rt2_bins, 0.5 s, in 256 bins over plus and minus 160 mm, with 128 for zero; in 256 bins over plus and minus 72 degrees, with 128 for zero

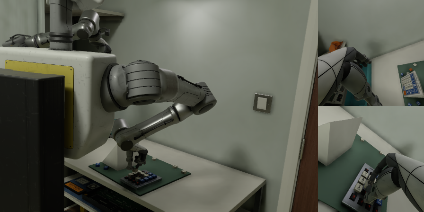R 492 -67 67, 1 1 -100, 91 -41 1, 5, tips 17 36 122, 19 65 124, 7 48 70, -11 46 62. L 590 160 493, 0 0 -100, -100 0 0, 104, tips 9 10 133, 25 -112 135, 6 -113 135, -11 -113 131. Base. Camera -667 -537 621, 93 30 -20, 32 -94 7

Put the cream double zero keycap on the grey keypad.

0 106 132 120 128 128 121 255 128 128 128 128 128 128 128 128 128 128 128 128 128 128 128 128 128 128 0 128 128 128 128 128 128 128 128 128 128 128 128 128 128 128
